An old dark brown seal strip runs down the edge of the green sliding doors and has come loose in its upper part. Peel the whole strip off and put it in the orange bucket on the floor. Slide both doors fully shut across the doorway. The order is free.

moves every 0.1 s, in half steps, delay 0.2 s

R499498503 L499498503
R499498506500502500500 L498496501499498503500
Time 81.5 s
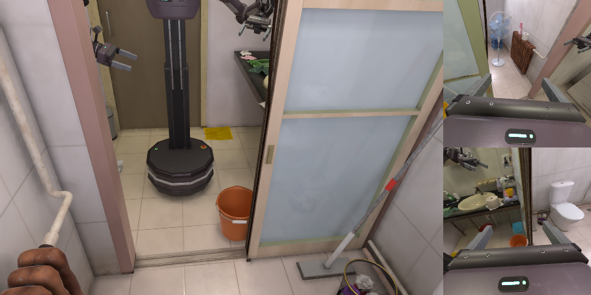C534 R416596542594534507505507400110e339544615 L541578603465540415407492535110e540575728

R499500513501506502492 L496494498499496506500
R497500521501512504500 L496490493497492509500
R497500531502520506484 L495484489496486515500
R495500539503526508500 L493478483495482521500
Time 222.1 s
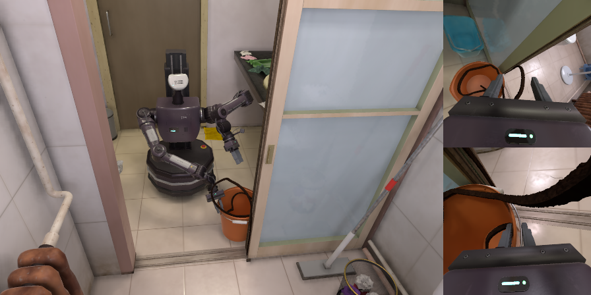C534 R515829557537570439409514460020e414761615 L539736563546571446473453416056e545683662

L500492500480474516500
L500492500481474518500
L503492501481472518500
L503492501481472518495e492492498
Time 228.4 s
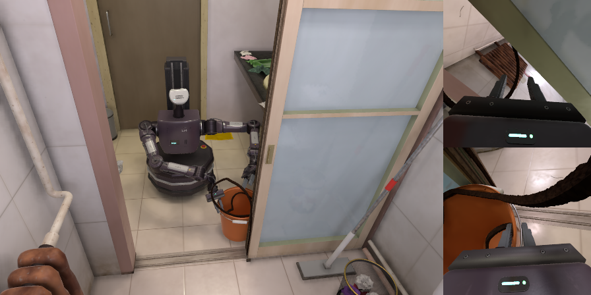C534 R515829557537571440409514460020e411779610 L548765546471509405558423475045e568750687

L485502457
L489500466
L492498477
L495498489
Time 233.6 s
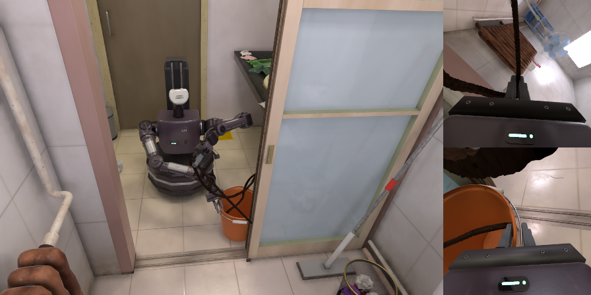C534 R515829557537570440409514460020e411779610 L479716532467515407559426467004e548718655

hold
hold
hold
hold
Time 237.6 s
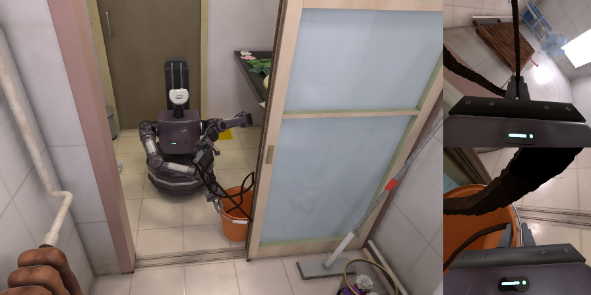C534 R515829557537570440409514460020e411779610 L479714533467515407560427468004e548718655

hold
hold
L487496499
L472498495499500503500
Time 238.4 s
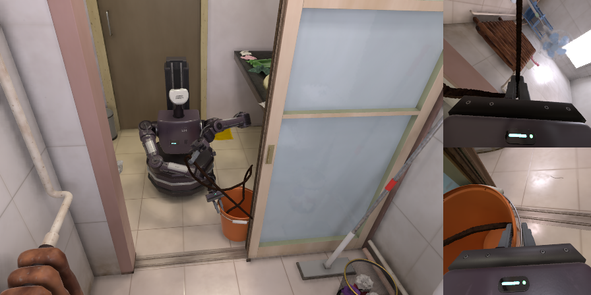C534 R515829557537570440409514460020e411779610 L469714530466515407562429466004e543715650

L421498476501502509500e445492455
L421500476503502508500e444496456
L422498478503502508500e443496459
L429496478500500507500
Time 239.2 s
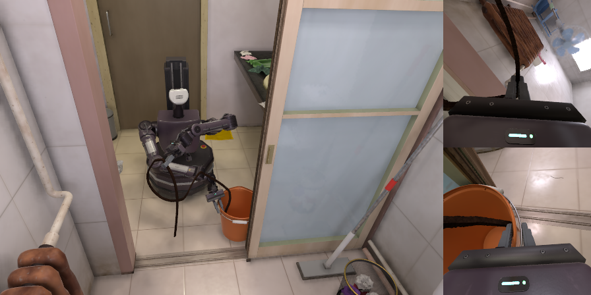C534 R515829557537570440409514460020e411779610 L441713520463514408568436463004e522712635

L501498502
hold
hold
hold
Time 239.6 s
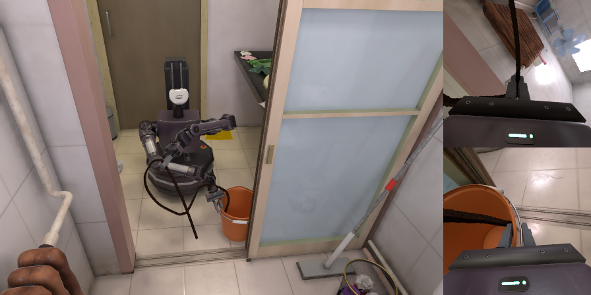C534 R515829557537570440409514460020e411779610 L440714520463514408568436463004e521712635

hold
hold
hold
hold
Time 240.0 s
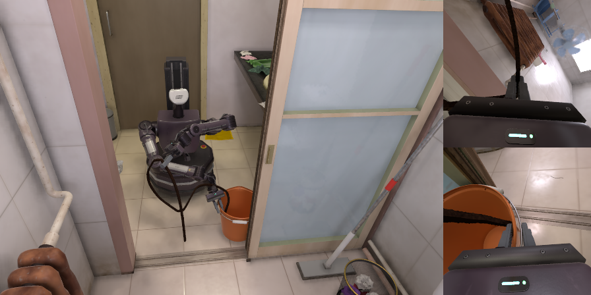C534 R515829557537570440409514460020e411779610 L440714520463514408568436463004e521712635

hold
hold
hold
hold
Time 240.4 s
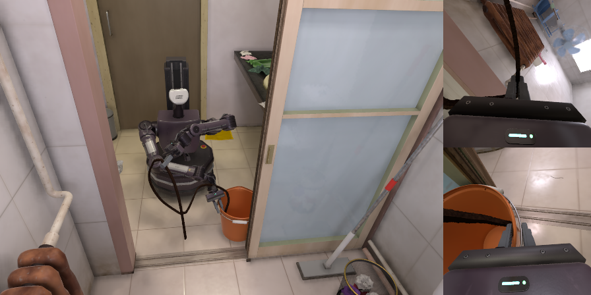C534 R515829557537570440409514460020e411779610 L440714520463514408568436463004e521712635

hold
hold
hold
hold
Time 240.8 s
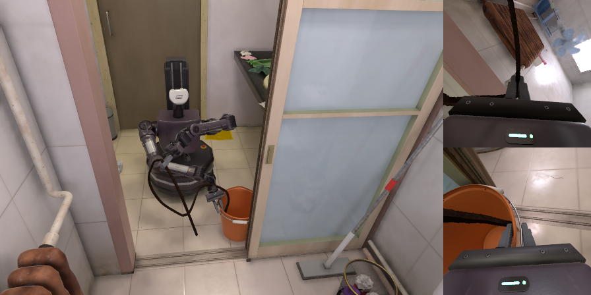C534 R515829557537570440409514460020e411779610 L440714520463514408568436463004e521712635

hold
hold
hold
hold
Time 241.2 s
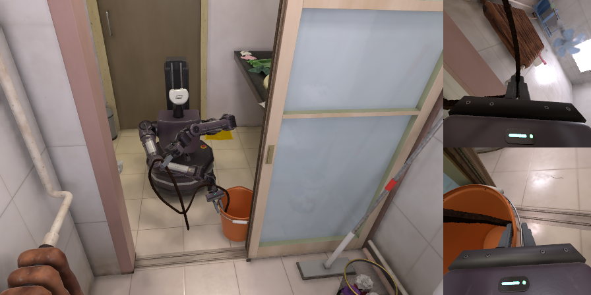C534 R515829557537570440409514460020e411779610 L440714520463514408568436463004e521712635

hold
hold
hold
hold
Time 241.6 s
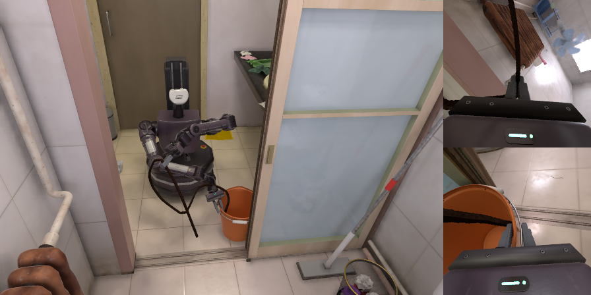C534 R515829557537570440409514460020e411779610 L440714520463514408568436463004e521712635

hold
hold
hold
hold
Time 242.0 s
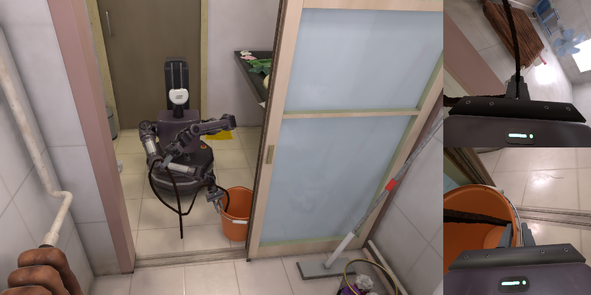C534 R515829557537570440409514460020e411779610 L440714520463514408568436463004e521712635

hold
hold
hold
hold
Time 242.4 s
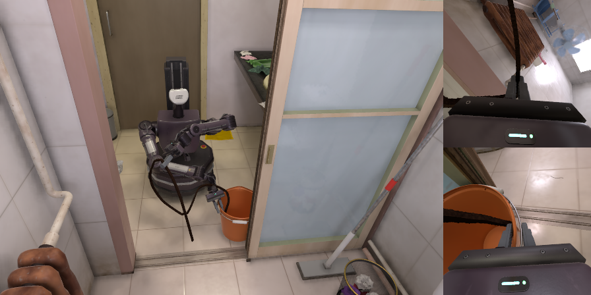C534 R515829557537570440409514460020e411779610 L440714520463514408568436463004e521712635

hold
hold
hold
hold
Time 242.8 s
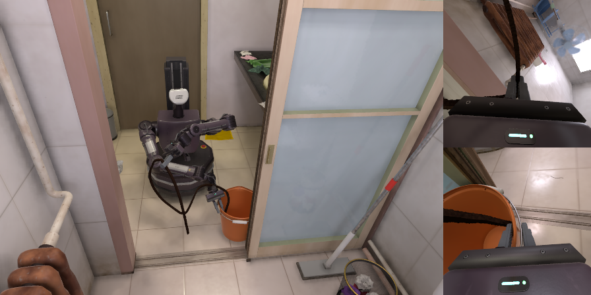C534 R515829557537570440409514460020e411779610 L440714520463514408568436463004e521712635

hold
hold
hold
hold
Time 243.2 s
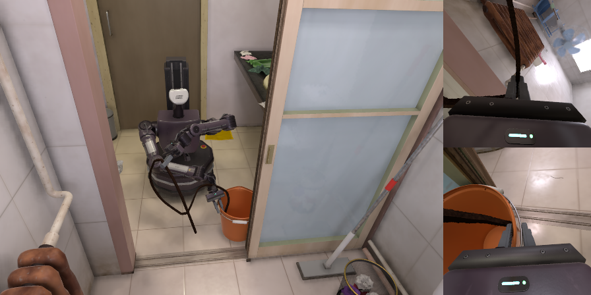C534 R515829557537570440409514460020e411779610 L440714520463514408568436463004e521712635

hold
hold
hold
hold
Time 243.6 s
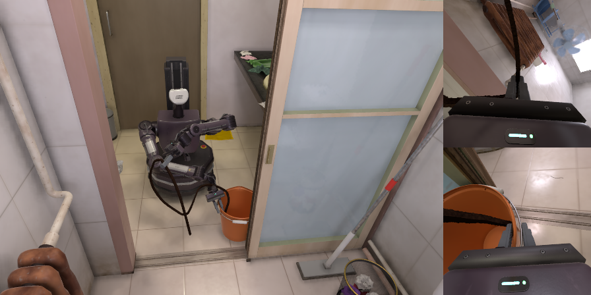C534 R515829557537570440409514460020e411779610 L440714520463514408568436463004e521712635

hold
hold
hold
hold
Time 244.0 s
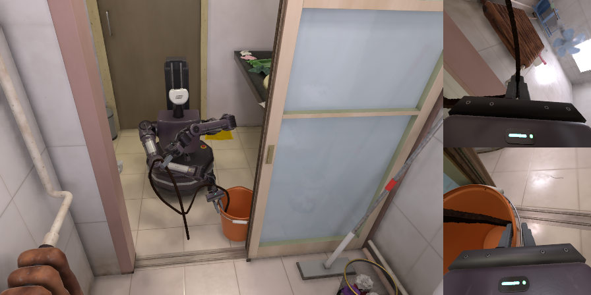C534 R515829557537570440409514460020e411779610 L440714520463514408568436463004e521712635

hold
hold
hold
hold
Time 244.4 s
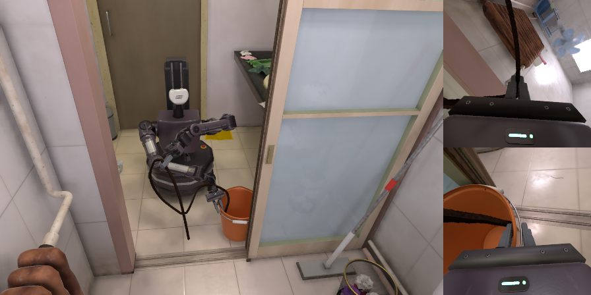C534 R515829557537570440409514460020e411779610 L440714520463514408568436463004e521712635

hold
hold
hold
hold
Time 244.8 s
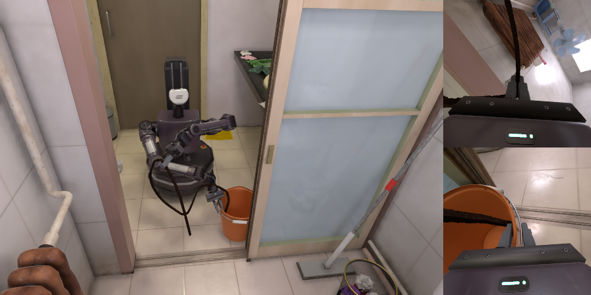C534 R515829557537570440409514460020e411779610 L440714520463514408568436463004e521712635

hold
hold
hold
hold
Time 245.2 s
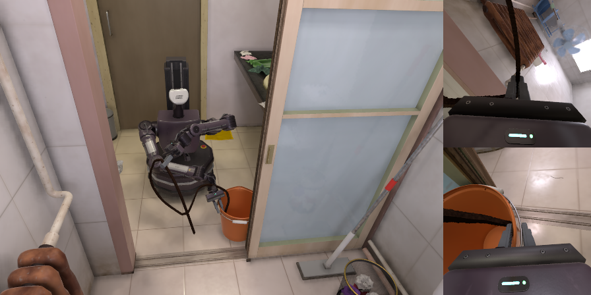C534 R515829557537570440409514460020e411779610 L440714520463514408568436463004e521712635

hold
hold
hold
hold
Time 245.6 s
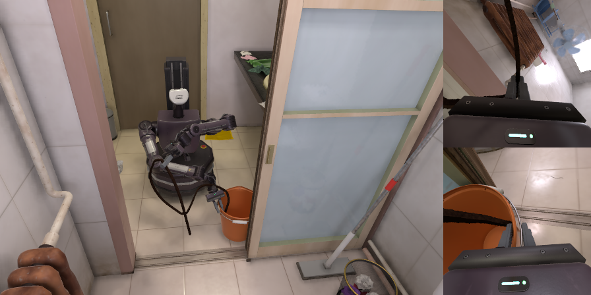C534 R515829557537570440409514460020e411779610 L440714520463514408568436463004e521712635

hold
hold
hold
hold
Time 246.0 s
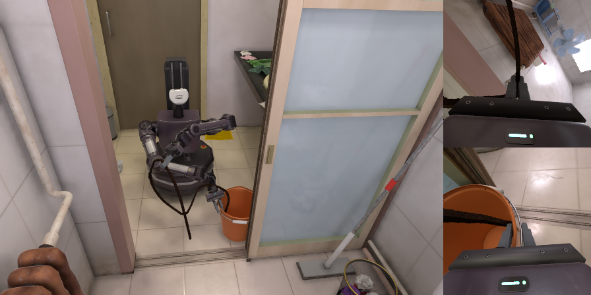C534 R515829557537570440409514460020e411779610 L440714520463514408568436463004e521712635

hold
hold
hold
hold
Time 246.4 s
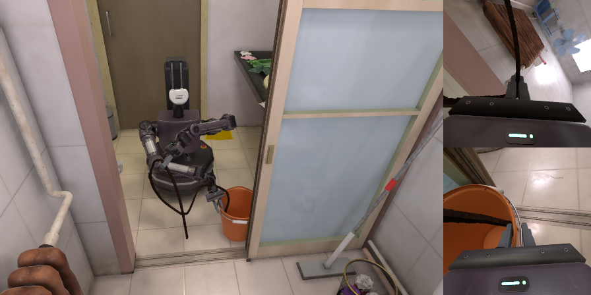C534 R515829557537570440409514460020e411779610 L440714520463514408568436463004e521712635

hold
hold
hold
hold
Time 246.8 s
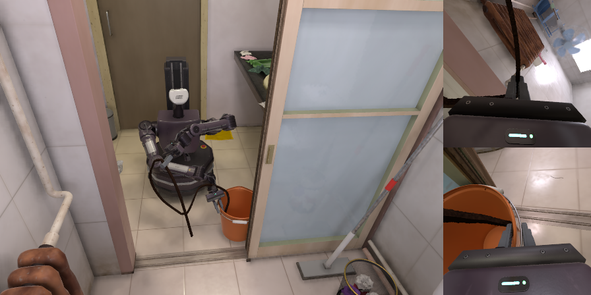C534 R515829557537570440409514460020e411779610 L440714520463514408568436463004e521712635

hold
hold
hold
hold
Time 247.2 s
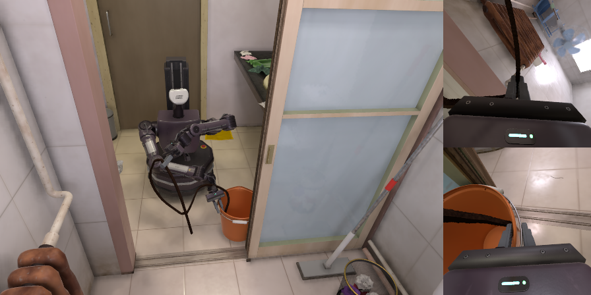C534 R515829557537570440409514460020e411779610 L440714520463514408568436463004e521712635

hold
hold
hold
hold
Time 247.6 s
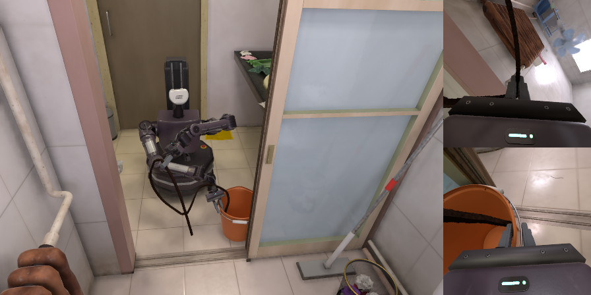C534 R515829557537570440409514460020e411779610 L440714520463514408568436463004e521712635

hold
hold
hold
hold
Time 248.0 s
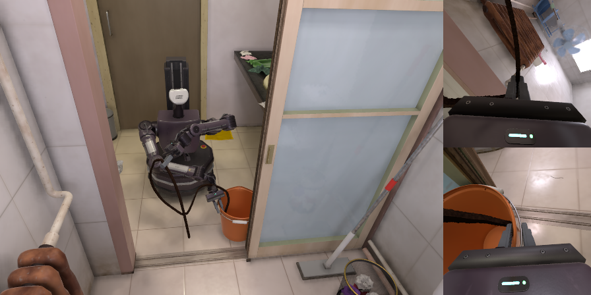C534 R515829557537570440409514460020e411779610 L440714520463514408568436463004e521712635

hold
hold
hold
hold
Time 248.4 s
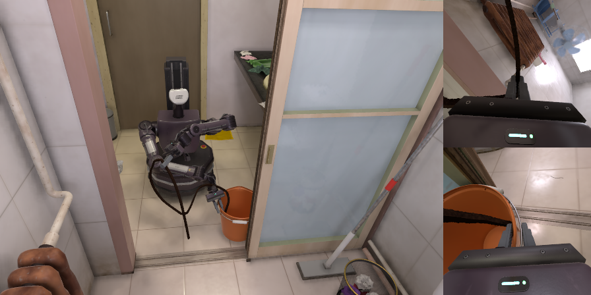C534 R515829557537570440409514460020e411779610 L440714520463514408568436463004e521712635

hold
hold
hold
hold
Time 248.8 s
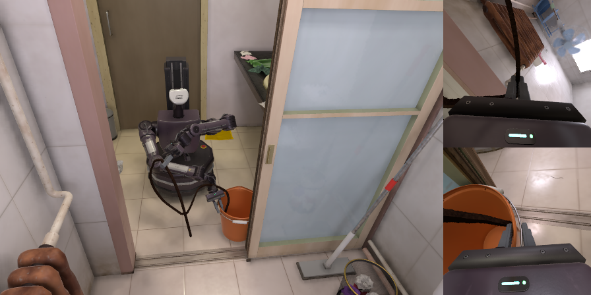C534 R515829557537570440409514460020e411779610 L440714520463514408568436463004e521712635

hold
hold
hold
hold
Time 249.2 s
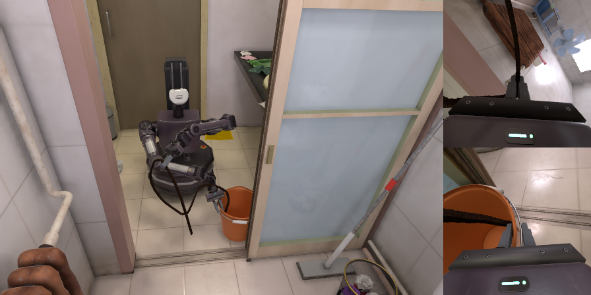C534 R515829557537570440409514460020e411779610 L440714520463514408568436463004e521712635

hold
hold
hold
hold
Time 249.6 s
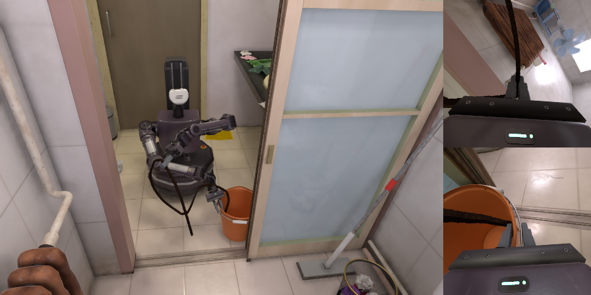C534 R515829557537570440409514460020e411779610 L440714520463514408568436463004e521712635

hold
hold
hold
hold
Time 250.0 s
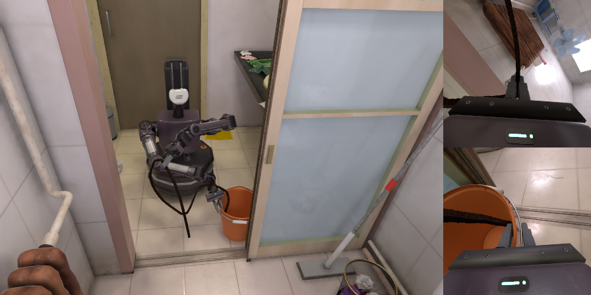C534 R515829557537570440409514460020e411779610 L440714520463514408568436463004e521712635

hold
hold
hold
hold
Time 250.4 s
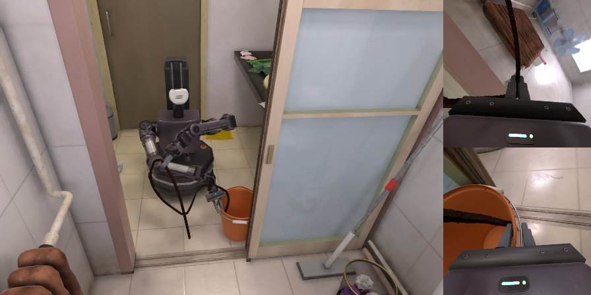C534 R515829557537570440409514460020e411779610 L440714520463514408568436463004e521712635

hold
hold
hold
L503488505498500501500
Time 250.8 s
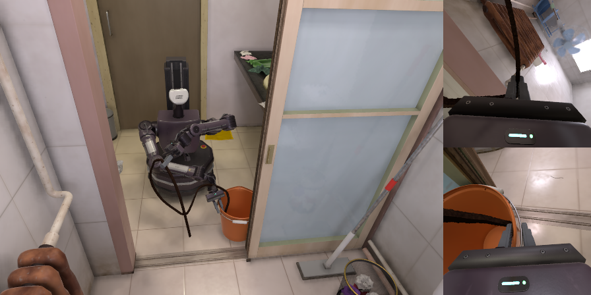C534 R515829557537570440409514460020e411779610 L440714520463514408568436463004e521712635

L511476509497498502500
L523456516495496503500
L532440522493496504500e519486521
L540424526492494506500e522482529
